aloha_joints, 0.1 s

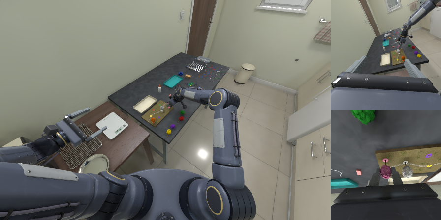R joints -4 67 9 63 -11 31 -41, 682 -14 60, 33 40 -85, -79 62 -2, 31. L joints 66 -8 -1 130 69 79 14, 334 337 318, 83 -50 -24, -55 -71 -43, 110. Torso joints 532. Camera 50 3 741, 64 2 -77, 3 -100 0
[1.156, -0.131, -0.009, 2.269, 1.209, 1.384, 0.248, 1.00, -0.071, 1.167, 0.155, 1.093, -0.184, 0.542, -0.723, 0.28, 0.532]

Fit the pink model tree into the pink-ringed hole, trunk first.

[1.156, -0.131, -0.009, 2.269, 1.209, 1.384, 0.247, 1.00, -0.068, 1.179, 0.154, 1.089, -0.186, 0.535, -0.726, 0.24, 0.532]
